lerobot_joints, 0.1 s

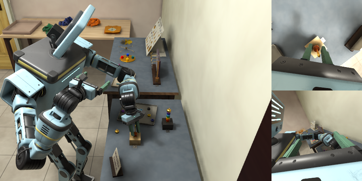R joints 77 45 -12 115 -55 67 -14, 411 -158 462, 5 100 -7, 99 -5 -14, 110. L joints 91 9 -73 83 -124 86 40, 555 -31 75, 27 -16 -95, -49 -87 1, 31. Torso joints 451. Base. Camera 900 -931 1014, -30 77 -56, 93 37 1
{"right_j1.pos": 76.9, "right_j2.pos": 44.7, "right_j3.pos": -12.3, "right_j4.pos": 114.9, "right_j5.pos": -54.8, "right_j6.pos": 66.9, "right_j7.pos": -14.2, "right_grip.pos": 100, "left_j1.pos": 90.8, "left_j2.pos": 9.1, "left_j3.pos": -73.0, "left_j4.pos": 83.4, "left_j5.pos": -123.7, "left_j6.pos": 85.8, "left_j7.pos": 39.6, "left_grip.pos": 28, "t1.pos": 450.5, "forward.pos": 0.0, "left.pos": 0.0, "turn_left.pos": 0.0}

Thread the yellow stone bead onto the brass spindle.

{"right_j1.pos": 76.8, "right_j2.pos": 44.7, "right_j3.pos": -12.3, "right_j4.pos": 114.9, "right_j5.pos": -54.8, "right_j6.pos": 66.9, "right_j7.pos": -14.2, "right_grip.pos": 100, "left_j1.pos": 91.5, "left_j2.pos": 9.1, "left_j3.pos": -72.6, "left_j4.pos": 83.7, "left_j5.pos": -123.0, "left_j6.pos": 86.7, "left_j7.pos": 39.7, "left_grip.pos": 28, "t1.pos": 450.5, "forward.pos": -0.3, "left.pos": 0.0, "turn_left.pos": 0.0}
